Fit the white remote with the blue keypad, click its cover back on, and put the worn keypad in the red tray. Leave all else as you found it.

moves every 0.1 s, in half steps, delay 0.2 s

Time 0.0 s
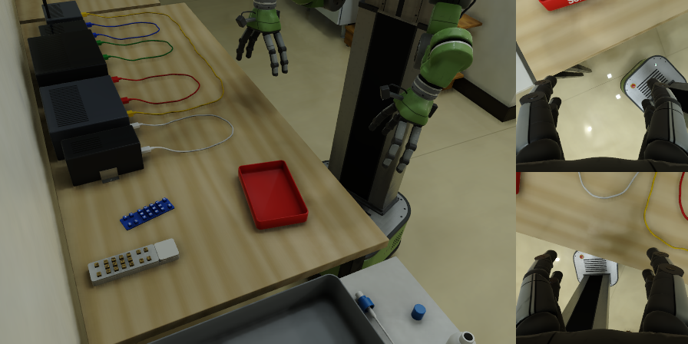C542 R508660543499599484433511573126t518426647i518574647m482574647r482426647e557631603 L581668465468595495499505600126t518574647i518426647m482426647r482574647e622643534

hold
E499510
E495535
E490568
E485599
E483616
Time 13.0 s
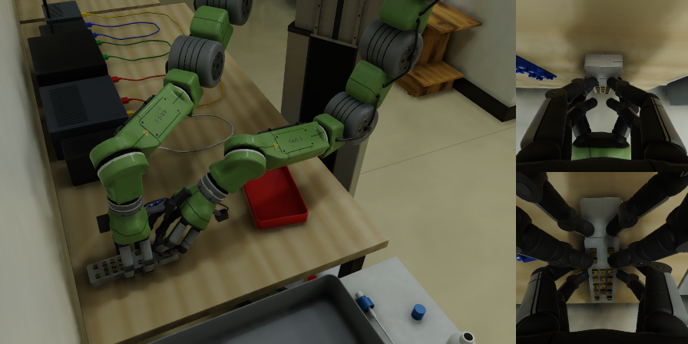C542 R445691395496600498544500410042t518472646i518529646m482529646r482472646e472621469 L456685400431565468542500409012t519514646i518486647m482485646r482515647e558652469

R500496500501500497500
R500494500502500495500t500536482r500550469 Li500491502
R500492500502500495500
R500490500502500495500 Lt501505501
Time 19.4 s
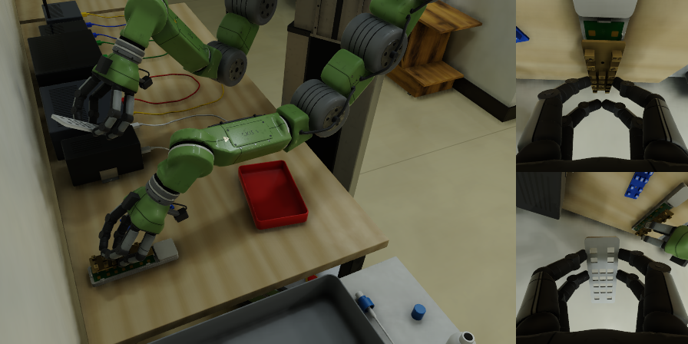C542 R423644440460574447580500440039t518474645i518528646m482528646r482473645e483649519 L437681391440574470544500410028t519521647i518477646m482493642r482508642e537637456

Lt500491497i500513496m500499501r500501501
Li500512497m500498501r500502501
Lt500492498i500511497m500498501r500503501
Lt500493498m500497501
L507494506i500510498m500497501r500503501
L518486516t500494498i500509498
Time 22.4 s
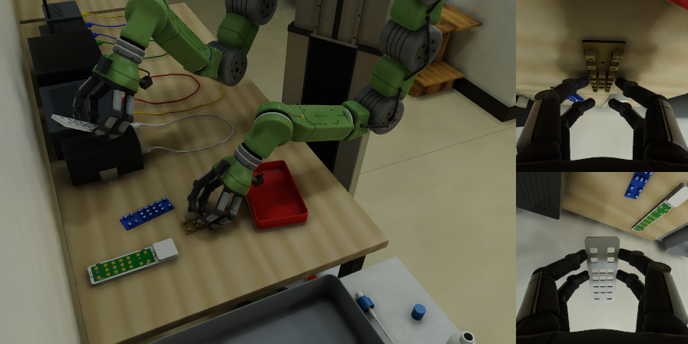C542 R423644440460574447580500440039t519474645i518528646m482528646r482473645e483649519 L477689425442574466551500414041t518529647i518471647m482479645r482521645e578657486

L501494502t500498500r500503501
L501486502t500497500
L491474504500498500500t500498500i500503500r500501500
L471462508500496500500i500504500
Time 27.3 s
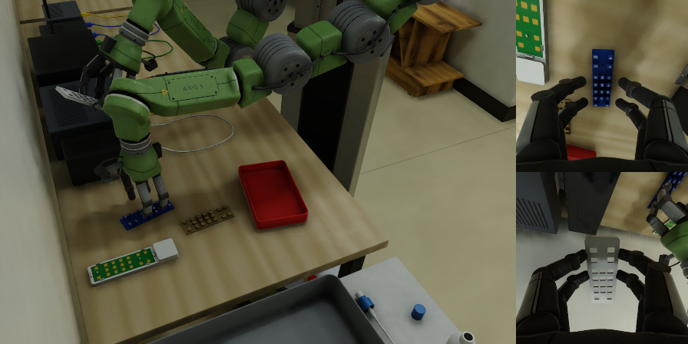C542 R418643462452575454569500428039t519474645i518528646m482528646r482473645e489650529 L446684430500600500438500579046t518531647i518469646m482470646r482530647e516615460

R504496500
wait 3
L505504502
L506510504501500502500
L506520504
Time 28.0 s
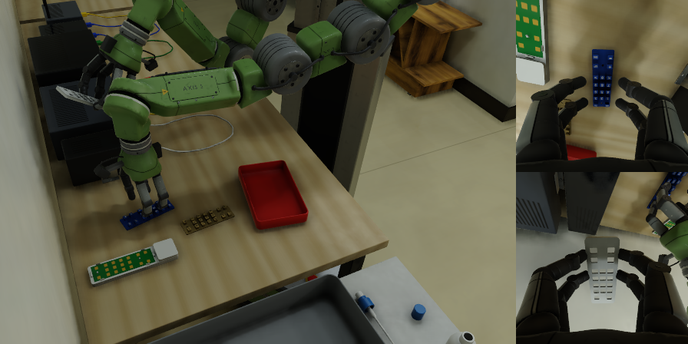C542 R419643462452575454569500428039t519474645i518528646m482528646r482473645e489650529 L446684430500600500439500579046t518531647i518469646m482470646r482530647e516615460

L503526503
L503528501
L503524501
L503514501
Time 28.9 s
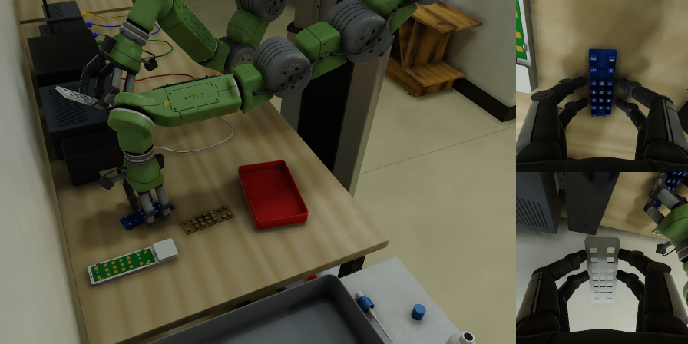C542 R419643462452575454569500428039t519474645i518528646m482528646r482473645e489650529 L446692430500600500439500579046t518531647i518469646m482470646r482530647e516617460

Lt500496499i500506499m500506499r500493499
Lt500498500i500502500m500501500r500498500
Lt500496500i500504500m500504500r500495500
Li500504500m500498500r500501500
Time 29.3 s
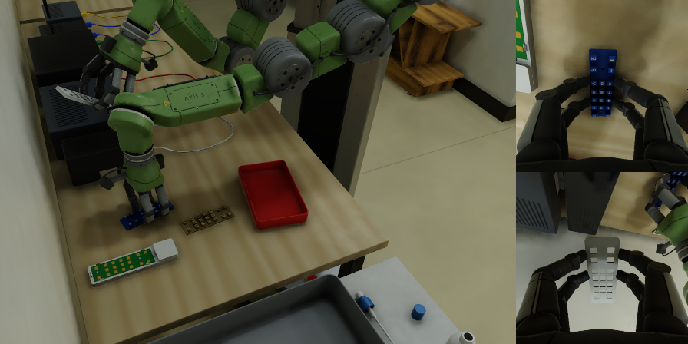C542 R419643462452575454569500428039t519474645i518528646m482528646r482473645e489650529 L446692430500600500439500579033t518524646i518475646m482476646r482524646e516617460

Lt500499499i500503499m500502499r500497499
Lt500496498i500508497m500508498r500492497
Lt500492497i500513496m500512497r500487496
Lt500491497m500512497r500487496
L503496501m500511497
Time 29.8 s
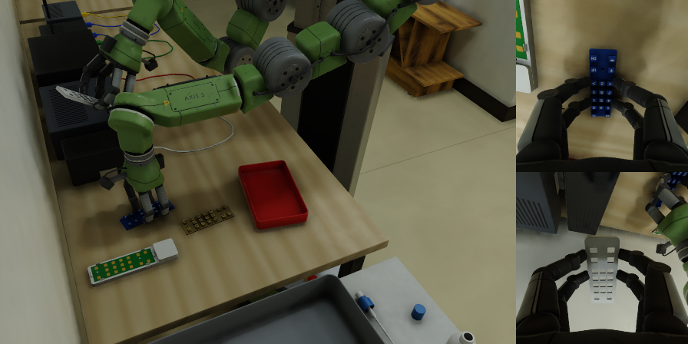C542 R419643462452575454569500428039t519474645i518528646m482528646r482473645e489650529 L446692430500600500439500579030t518523646i518477646m482477646r482522646e516617460

L503492501
L503484501t500494498i500510497m500509498r500490497
L503474501t500495499i500508498m500507499r500492498
L503460501
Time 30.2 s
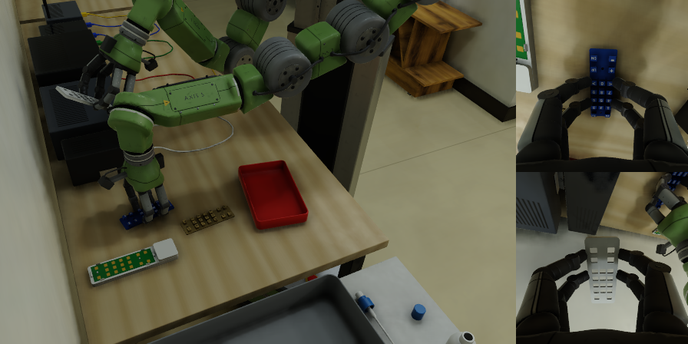C542 R419643462452575454569500428039t519474645i518528646m482528646r482473645e489650529 L446692430500600500439500579028t519522646i518478646m482477646r482521646e516617460

L504448500
L504436500m500508498r500492498
L503428501
L503428501t500493498i500510497m500510497r500490497
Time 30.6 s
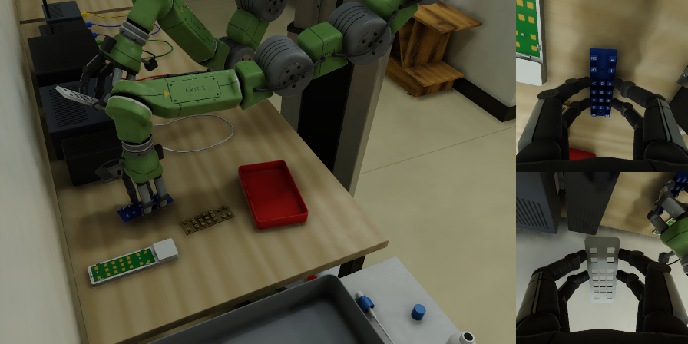C542 R419643462452575454569500428039t519474645i518528646m482528646r482473645e489650529 L446686430500600500439500579029t518522646i518478646m482477646r482521646e517616461

L503436501i500512496m500511496r500489496
L503458501t500492497m500512496r500488496
L503480501
Rt500535482i501448468r501550471 Lt500495498i500508498m500507498r500492498
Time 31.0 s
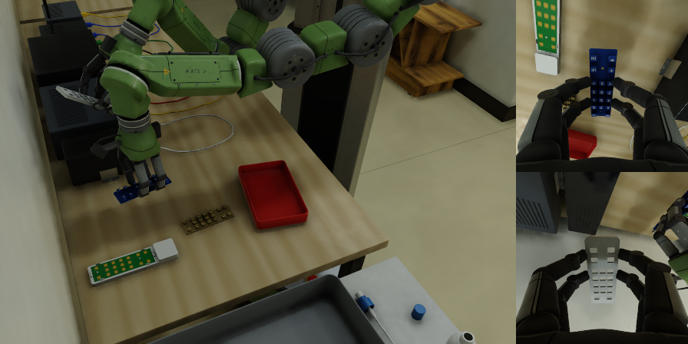C542 R419643462452575454569500428039t519474645i518528646m482528646r482473645e489650529 L446672430499600500439499579028t519522646i518478646m482477646r482521646e517612461

Lt500495499
hold
hold
hold
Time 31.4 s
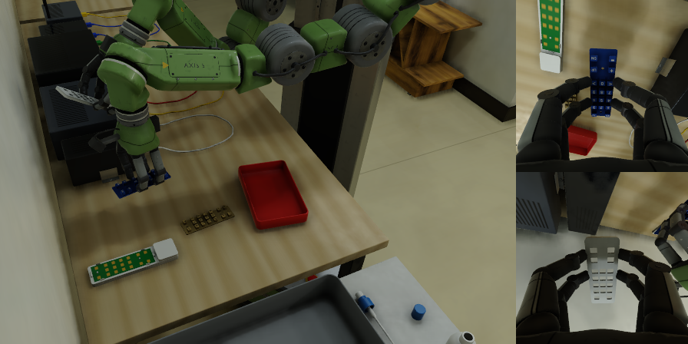C542 R419643462452575454569500428039t519474645i518528646m482528646r482473645e489650529 L446668430500600500439500579029t519522646i518478646m482477646r482521646e517610461

hold
L504498500
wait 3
B502501495
B507503481
B516505463
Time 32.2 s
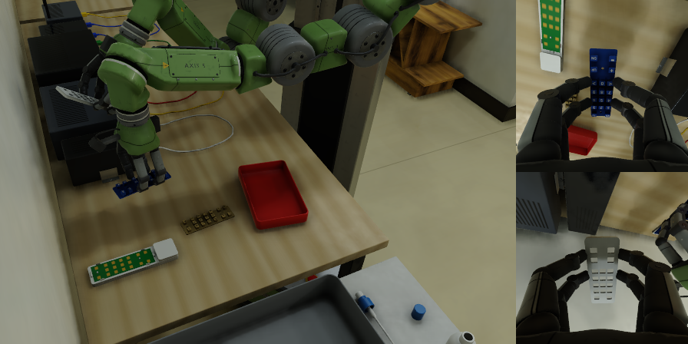C542 R419643462452575454569500428039t519474645i518528646m482528646r482473645e489650529 L446668430500600500439500579029t519522646i518478646m482477646r482522646e517610461

B523507448
B526508441
R500502496500500500500 B524507444
B519506456
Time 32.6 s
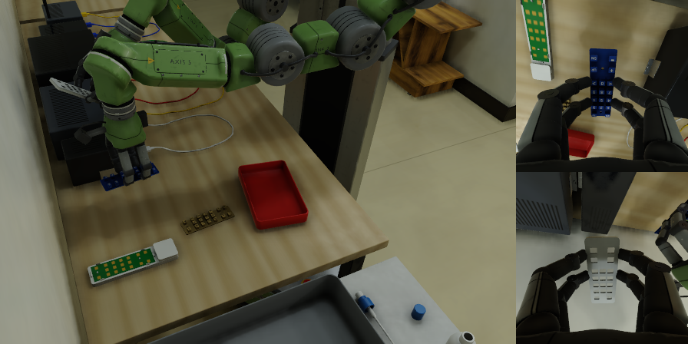C542 R412643469448574458562500422039t519474645i518528646m482528646r482473645e488650529 L437667435499600500446500584029t519522646i518478646m482477646r482522646e510610458

B511504475
L507494507498500501500
hold
L507496503
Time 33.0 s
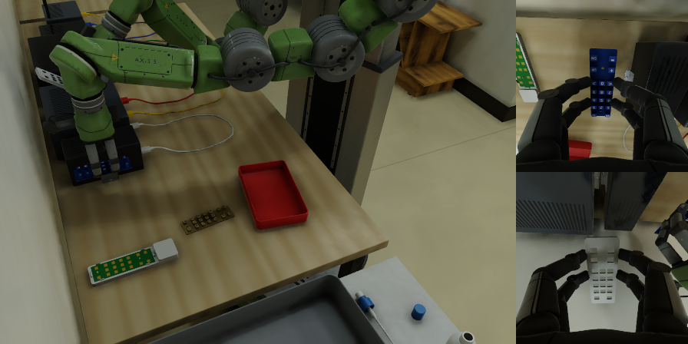C542 R403644477443575465552500415039t519474645i518528646m482528646r482473645e487650528 L423668440500600501457500590029t519522646i518478646m482477646r482522646e499610455

R502498499
hold
hold
hold
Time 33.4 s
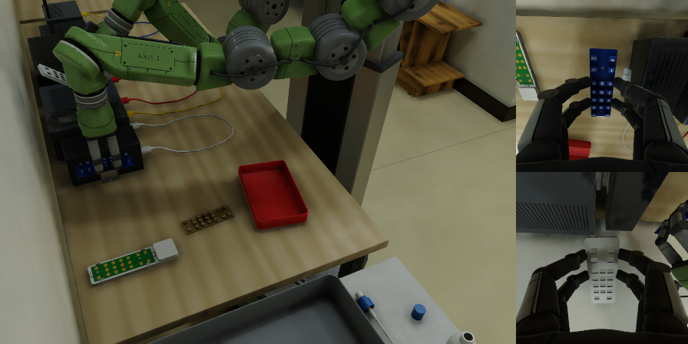C542 R404643479443574465552500414039t519474645i518528646m482528646r482473645e487650529 L424667442500600500457500591029t519522646i518478646m482477646r482522646e499610456

hold
hold
L505500494500512500500
L508504484500526500500
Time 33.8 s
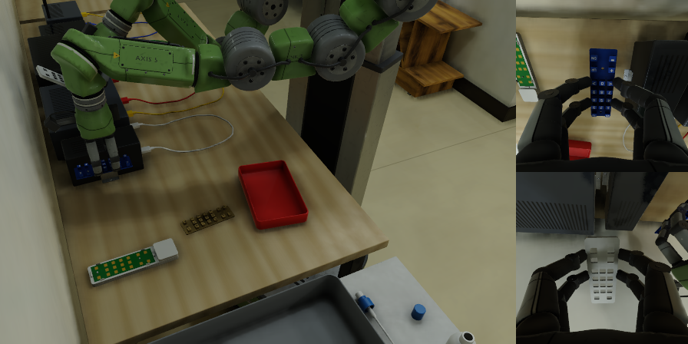C542 R403643478443575465552500415039t519474645i518528646m482528646r482473645e487650528 L423668441500600500457500590029t519522646i518478646m482477646r482522646e499610455

L510508473500546500500
L515510467500562500500
L516510464500570500500
L516512461500572500500t500493498i500510497m500509497r500490497
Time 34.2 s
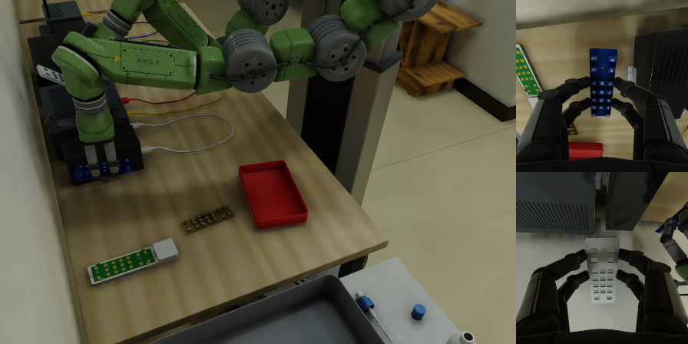C542 R403643478443574465552500415039t519474645i518528646m482528646r482473645e487650528 L424669438500600500475500597029t519522646i518478646m482477646r482522646e500611454

L516510461498572501500t500492498i500511497m500511497r500489497
L516510461498572501500t500492497i500512496r500488496
L516512461500572500500
L516510461500572500500
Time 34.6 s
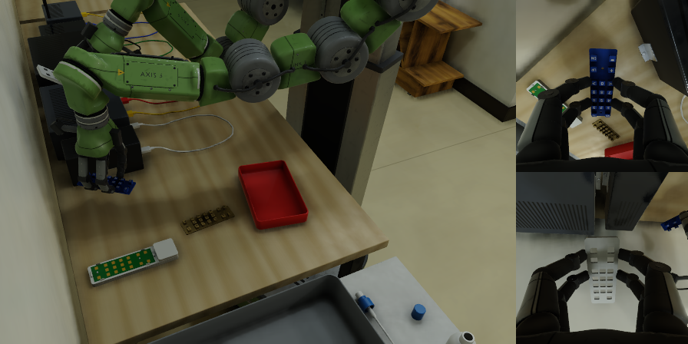C542 R404643478443574465552500415039t519474645i518528646m482528646r482473645e487650528 L427671431500600500519500598028t519522646i518478646m482478646r482522646e502615450

L516512461500572500500
L515512462500572500500
L516510461500572500500
Re499498498 L516510461500572500500e506516481
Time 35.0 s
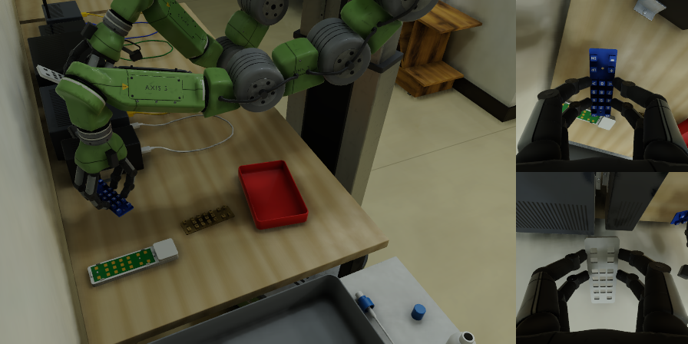C542 R403643478443574465552500415039t519474645i518528646m482528646r482473645e487650528 L430674422500600500570500571028t519522646i518478646m482477646r482521646e503617446

L516510461498572501500e506512481
Re500496500 L515512462498572501500e504508482
L516510461500572500500
L517512463499572498500
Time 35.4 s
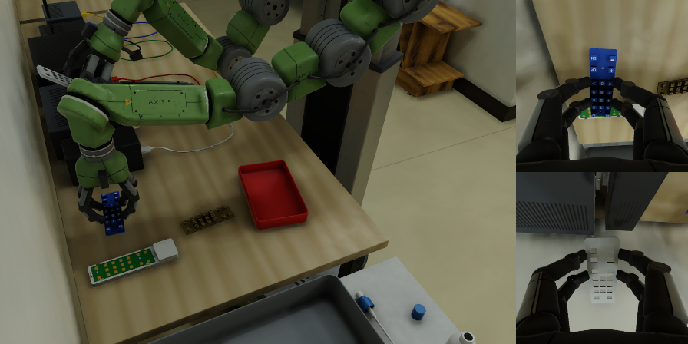C542 R403643478443575465552500415039t519474645i518528646m482528646r482473645e487650529 L432677415500600500594500533028t519522646i518478646m482477646r482521646e504620442

L516510461500574500500
L515512462500574500500
L516512461498572501500
L516510461498572501500
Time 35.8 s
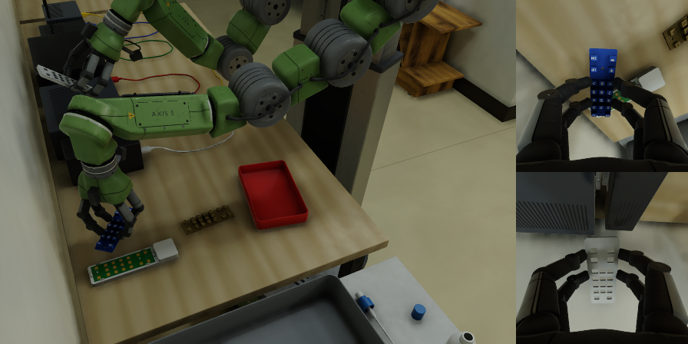C542 R404643478443574465552500415039t519474645i518528646m482528646r482473645e487650529 L435680406500600500597500475028t519522646i518478646m482477646r482521646e505620438

L517512463500572500500
L516514464500570500500
L513518471497558500500
L509518479497542500500
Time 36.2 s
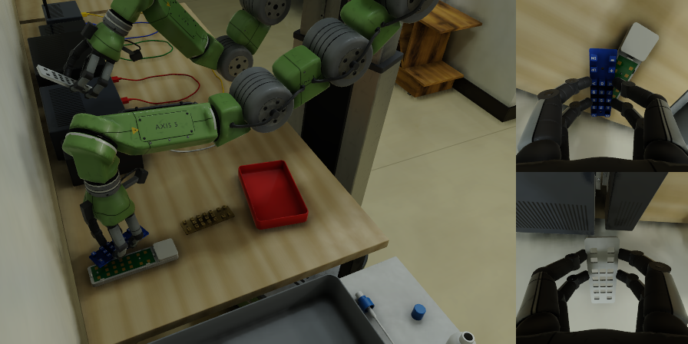C542 R404643478443574465552500415039t519474645i518528646m482528646r482473645e487650529 L438683397500600500571500430028t519522646i518478646m482477646r482521646e506620434

L506514488500524500500
L505508496
Lt500495499i500508498m500507498r500493498
hold
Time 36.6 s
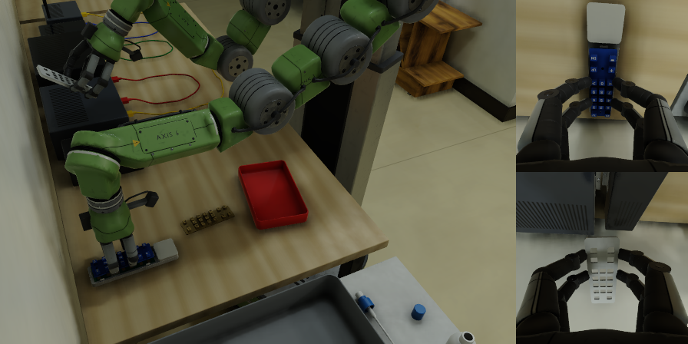C542 R404643478443574465552500415039t519474645i518528646m482528646r482473645e487650529 L439686392500600500545500411028t519522646i518478646m482477646r482521646e506619432

L501498502
hold
hold
hold
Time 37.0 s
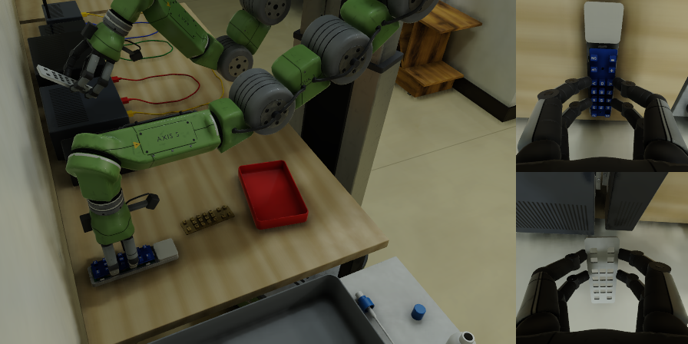C542 R404643478443574465552500415039t519474645i518528646m482528646r482473645e487650529 L440687392500600500545500411029t519522646i518478646m482477646r482522646e506619432

hold
L504500502
L504502502
L504504502
hold
L503502500
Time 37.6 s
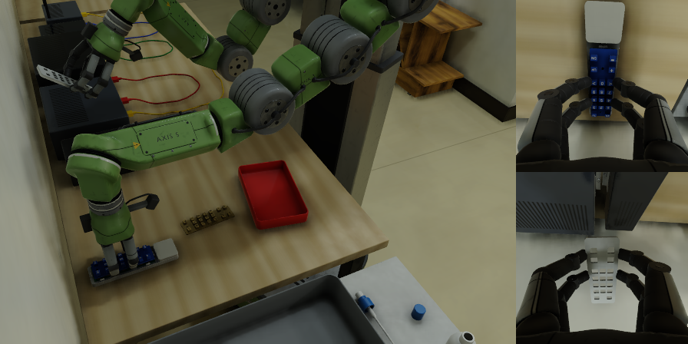C542 R404643478443574465552500415039t519474645i518528646m482528646r482473645e487650529 L440687392500600500545500411029t519522646i518478646m482477646r482522646e506619432

L503504500
L503504500
L503502500501500502500
L503502500
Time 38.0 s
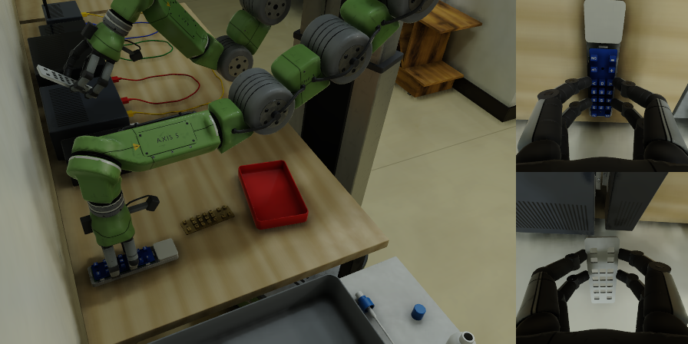C542 R404643478443574465552500415039t519474645i518528646m482528646r482473645e487650529 L440689392500600500545500411029t519522646i518478646m482477646r482522646e506619432

L504502502
hold
hold
Ri501448467m501448468r501550471
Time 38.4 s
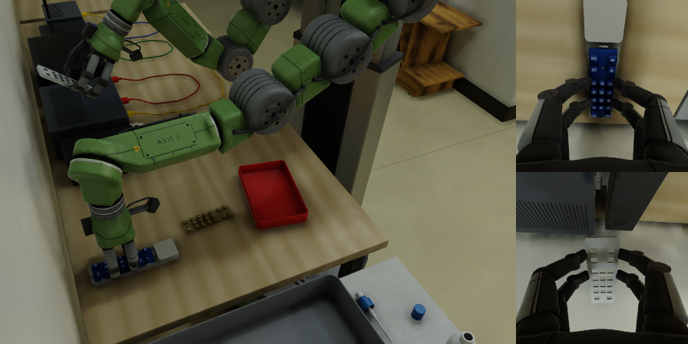C542 R404643478443574465552500415039t519474645i518528646m482528646r482473645e487650529 L440689392500600500545500411029t519522646i518478646m482477646r482522646e506619431

hold
Ri501448467m501448468r501550471 Lt500495498i500506498m500506498r500494498
Ri501448468m501449469r501550472 Lt500498500i500502500m500502500r500498500
Ri501448468m501449469r501550472 Lt500501500i500499500m500499500r500501500
Ri501448468m501448469r501550472 Lt500502500i500499500m500499500r500501500
Ri501448467m501448468r501550471 Lt500502500i500498500m500498500r500502500
Ri501448467m501448468r501550471 Lt500502500i500498500m500498500r500502500
Ri501448467m501449468r501550471 Lt500505500i500495500m500495500r500506500
Ri501448468m501449469r501550472 Lt500505500
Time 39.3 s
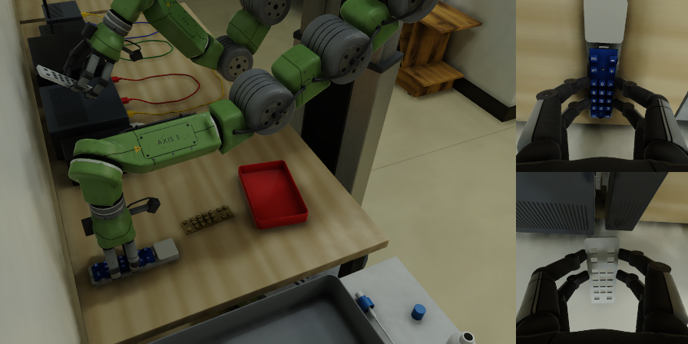C542 R404643478443574465552500415039t519474645i518528646m482528646r482473645e487650529 L440690393500600500545500411033t519524646i518476646m482475646r482524646e506619431

R503498500i501448468m501449469r501550472 Li500496500
Ri501448468m501449469r501550472 Lr500502500
R503500498i501448468m501449469r501550471
R509504486502500496500 L503492500
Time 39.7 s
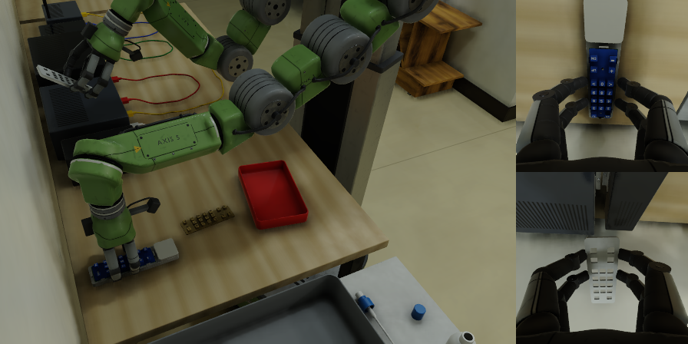C542 R404643478443574465552500415039t519474645i518528646m482528646r482473645e487650529 L440690392500600500545500411043t519529646i518471646m482471646r482529646e506619431

R518508467504500492500 L503486500
R529514442506502488500 L503476500
R540522422508502484500 L505472504
R547526412509502481500 L517472513498500504500
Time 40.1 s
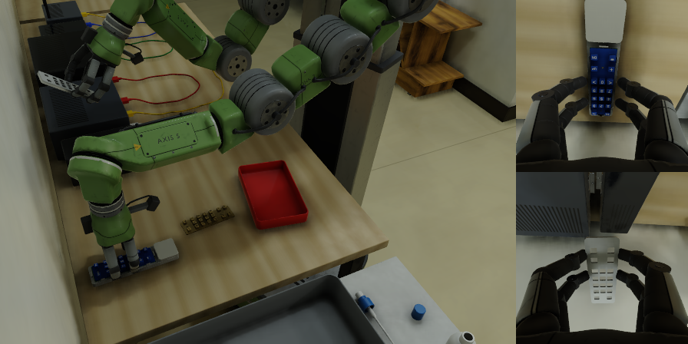C542 R406645474446577467552500414039t519474645i518528646m482528646r482473645e486649527 L440688392500600500545500411044t519530646i518470646m482471646r482529646e506619432

R546528410509502481500i501448468m501449469r501550472 L534478527494498509500
R546526410509502481500i501448468m501449469r501550472 L558488547492498516500
R549526410509500481500i501448468m501449469r501550472 L573494560488496521500
R547524412509500481500i501448468m501449469r501550471 L582498569486496522500
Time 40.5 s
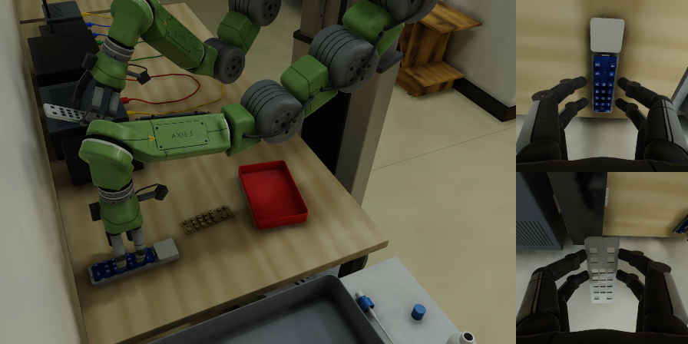C542 R415651455456586474550499413039t519474645i518528646m482528646r482473645e482646519 L444683396495600497546500411044t519530646i518470646m482471646r482529646e512627435

R546526410510502480500i501448468m501449469r501550471 L583498571486496522500
R545528408510502480500i501448468m501449469r501550472 L582500569488496524500
R545528408508502480500i501448468m501449469r501550472 L581500567488496524500
R544528411508502480500i501448468m501449469r501550472 L581500567488498524500
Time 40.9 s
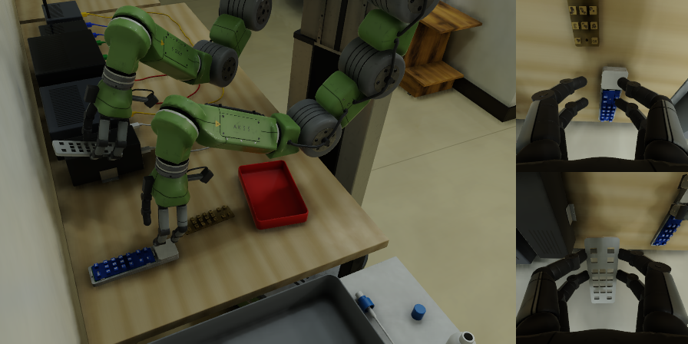C542 R423656439466592480549499413039t519474645i518528646m482528646r482473645e478642506 L458682408481597488548499412044t519530646i518470646m482471646r482529646e534646450

R544528411509502481500i501448467m501449469r501550471 L580498566488498524500
R544536411509502481500i501448467m501449469r501550471 L571498560490498520500
R544546411509502481500i501448468m501449469r501550472 L555500549492498516500
R542570411509502481500i501448468m501449469r501550472 L533502528495498511500
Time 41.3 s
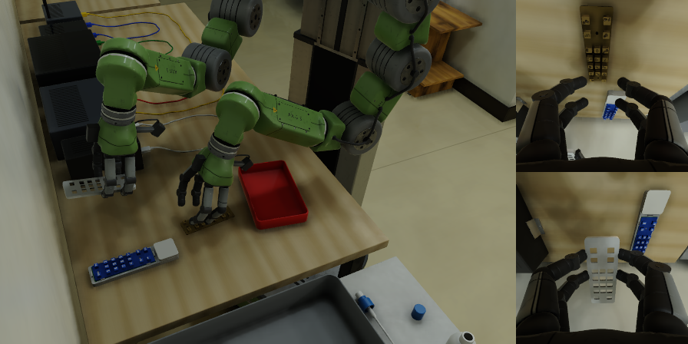C542 R434663417481598490546500411039t519474645i518528646m482528646r482473645e475635490 L476682423463590477550499414044t519530646i518470646m482471646r482530646e560655464

R538590413506502481500i501448468m501449469r501550472 L514502512
R531588431504502485500i501448467m501449469r501550471
R522570455502500489500i501448467m501449469r501550471
R511544477i501448468m501449469r501550472
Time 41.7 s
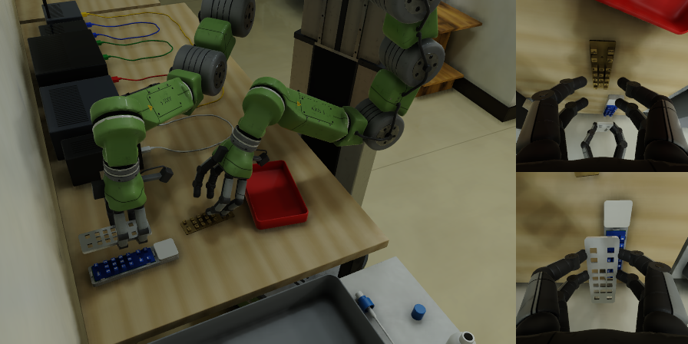C542 R443679399494600498545501411039t519474645i518528646m482528646r482473645e473629474 L481682427457587474551500414044t519530646i518470646m482471646r482530646e574656470

R504522495i501448468m501449469r501550472
R500510503i501448468m501449469r501550472
R498506504i501448468m501449469r501550471
Ri501448468m501449469r501550471
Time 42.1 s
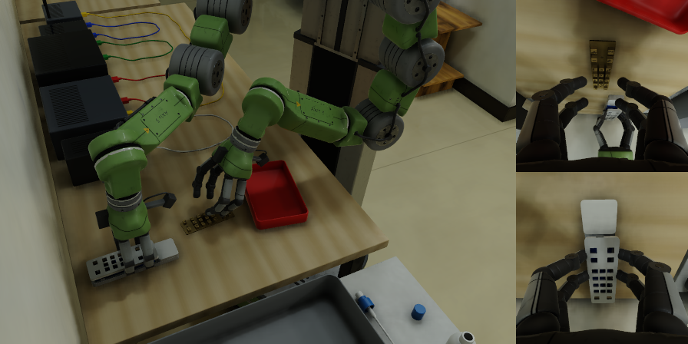C542 R446687395497600499545500411039t519474645i518528646m482528646r482473645e473625469 L481682427457587475551500414044t519530646i518470646m482471646r482530646e574656470

R498502501i501448468m501449469r501550472
Ri501448468m501449469r501550472
Ri501448468m501449469r501550472
Ri501448467m501449469r501550471
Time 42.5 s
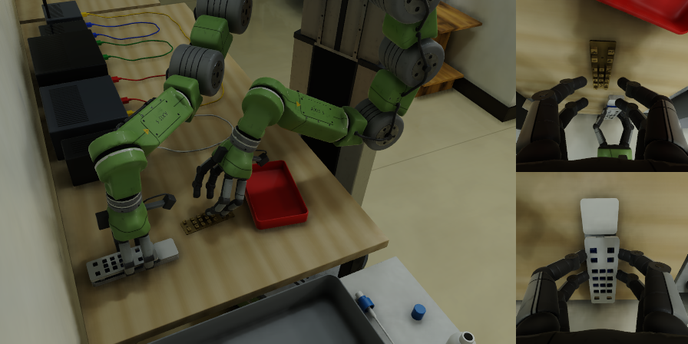C542 R445689395497600498545500411039t519474645i518528646m482528646r482473645e472626469 L481682427457587475551500414044t519530646i518470646m482471646r482530646e574656470

Ri501448467m501449469r501550471
Ri501448468m501449469r501550472
Ri501448468m501449469r501550472
Ri501448468m501449469r501550472
Ri501448467m501449469r501550471
Ri501448467m501449469r501550471
Ri501448468m501449469r501550472
Ri501448468m501449469r501550472
Ri501448468m501449469r501550472
R500498503i501448467m501449469r501550471 L500498503
R498498504i501448467m501449469r502550471 L498498504
Ri501448468m501449469r502550472
Ri501448468m501449469r502550472
Ri501448468m501449469r502550472
